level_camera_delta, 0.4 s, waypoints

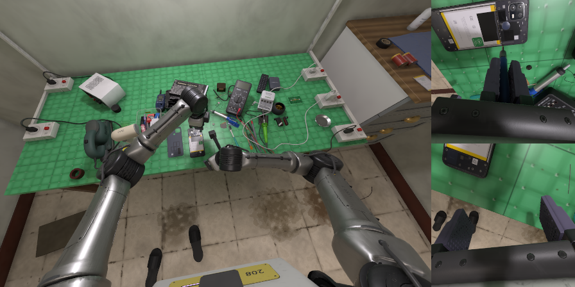R 4 606 199, -26 91 34, 79 0 61, 94. L -74 571 340, 0 100 0, 15 0 99, 13. Camera 666, 0 92 40, 100 0 0

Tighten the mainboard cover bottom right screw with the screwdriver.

R500500500 L501504501500500500496
